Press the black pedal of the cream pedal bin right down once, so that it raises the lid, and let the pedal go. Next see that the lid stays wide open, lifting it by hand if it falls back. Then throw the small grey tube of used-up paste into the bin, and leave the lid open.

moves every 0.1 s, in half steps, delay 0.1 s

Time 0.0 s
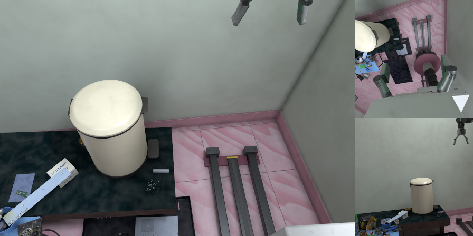C553 R552583382500600500600500507126e588459280

hold
R500502500
R500510500e500510500
R500520500e500520500
R500532500e501534498
R500542500e501544498
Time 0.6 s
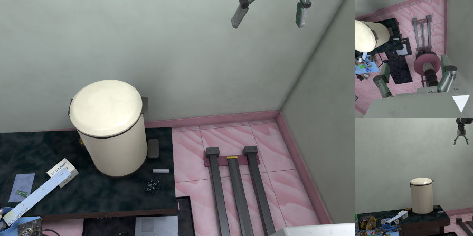C553 R552585382500600500600500507126e588460281

R500552500e500552500
R500562500e499556504
R500566500e498556506
R500562500e498554506
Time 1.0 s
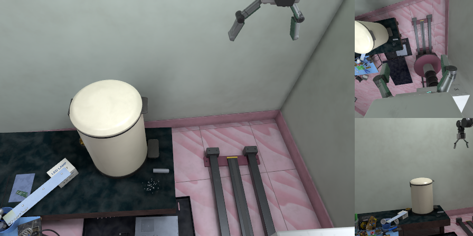C553 R552594382500600500600500507126e588468281

R500556500e499552502
R500552500e500552500
R500550500e501552498
R500550500e501552498
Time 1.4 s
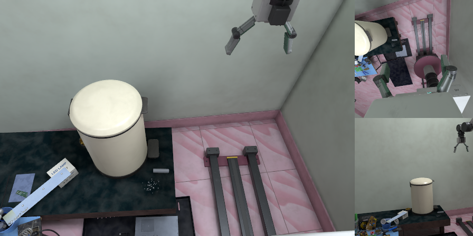C553 R552604382500600500600500507126e588478282

R500550500e501552498
R500552500e500552500
R500552500e500552500
R500552500e500552500
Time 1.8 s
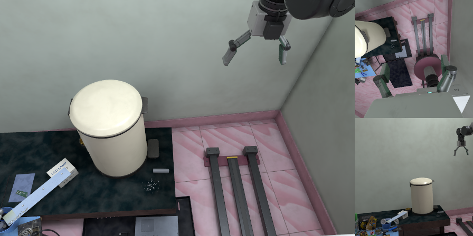C553 R552613382500600500600500507126e588487281

R500550500e501552498
R500552500e500552500
R500554500e500552500
R500552500e500552500
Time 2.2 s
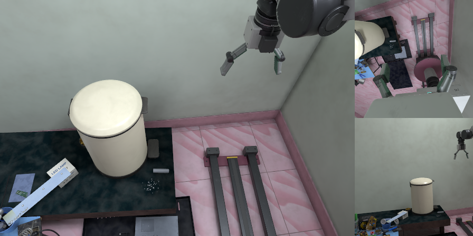C553 R552622382500600500600500507126e588496281

R500552500e500552500
R500550500e501552498
R500552500e500552500
R500552500e500552500
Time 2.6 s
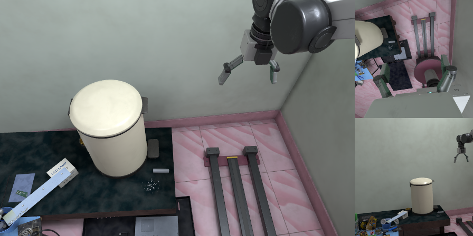C553 R552631382500600500600500507126e588504282

R500552500e500552500
R500550500e501552498
R500548500e501552496
R500542500e502552494
